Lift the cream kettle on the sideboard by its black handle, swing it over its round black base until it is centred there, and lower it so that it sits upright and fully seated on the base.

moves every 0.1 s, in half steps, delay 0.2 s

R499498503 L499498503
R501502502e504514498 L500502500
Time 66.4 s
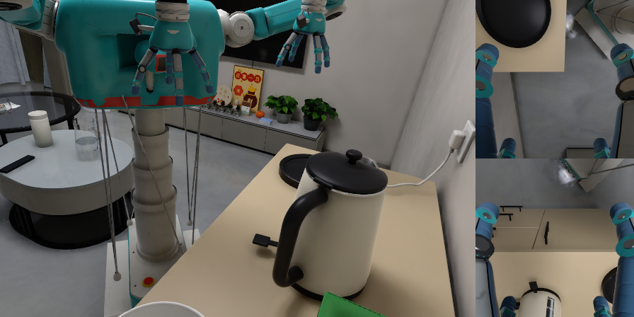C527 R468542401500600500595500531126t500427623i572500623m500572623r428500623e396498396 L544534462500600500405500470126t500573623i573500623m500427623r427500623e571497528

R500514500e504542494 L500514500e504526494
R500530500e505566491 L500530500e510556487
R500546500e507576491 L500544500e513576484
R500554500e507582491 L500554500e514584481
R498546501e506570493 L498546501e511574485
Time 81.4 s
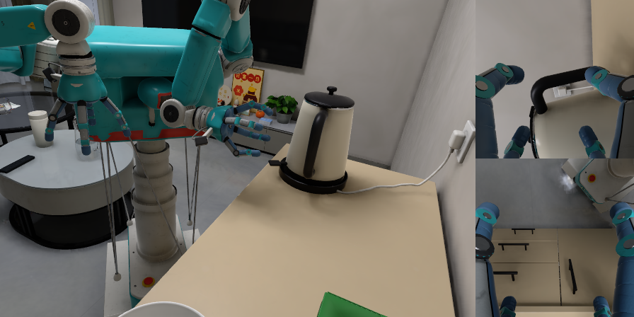C527 R425567395500600500595500531126t500427623i572500623m500572623r428500623e354525388 L515564407593503462476582448080t500546623i546500623m500453623r453500623e491496441

hold
hold
hold
hold
hold
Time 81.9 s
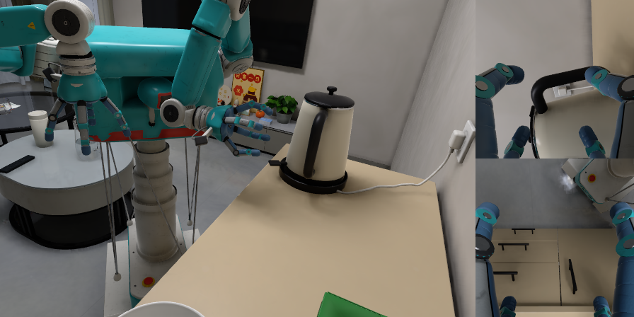C527 R425567395500600500595500531126t500427623i572500623m500572623r428500623e354525388 L515564407593503462476582448080t500546623i546500623m500453623r453500623e491496441

done
